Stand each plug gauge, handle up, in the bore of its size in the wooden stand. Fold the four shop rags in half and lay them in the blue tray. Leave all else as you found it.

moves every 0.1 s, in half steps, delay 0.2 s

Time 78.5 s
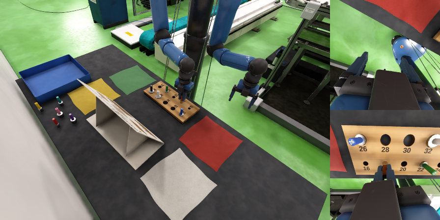C549 R531685434500600501418500557013e501628507 L607672414500600500414500552094e578633486

R500510500
R499510502
R499508502
R500506500
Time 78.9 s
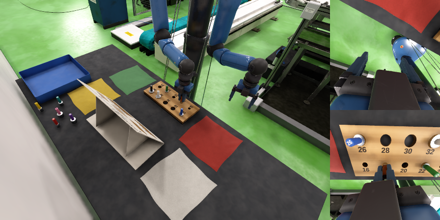C549 R531688434500600501418500557013e501628507 L607672414500600500414500552094e578633486

R500504500
R500504500
R500506500
R500500500
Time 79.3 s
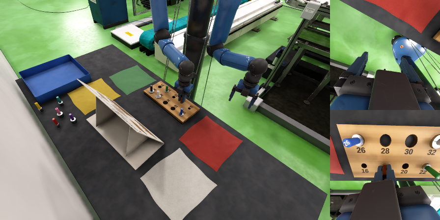C549 R531689434500600501418500557013e501628507 L607672414500600500414500552094e578633486

hold
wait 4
R500500500500500500525
hold
hold
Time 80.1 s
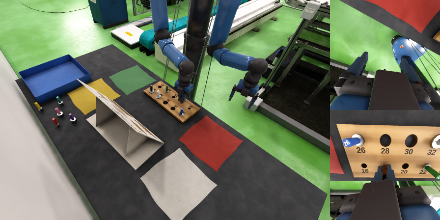C549 R531689434500600501418500557013e501628507 L607672414500600500414500552094e578633486

hold
hold
hold
R500498500
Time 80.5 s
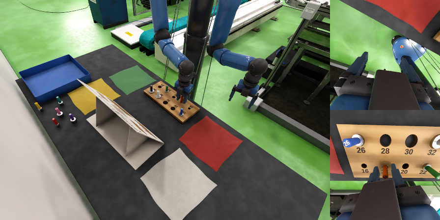C549 R531689434500600501418500557038e501628507 L607672414500600500414500552094e578633486

R500484500
R500466500
R500446500
R500430500
R500448500
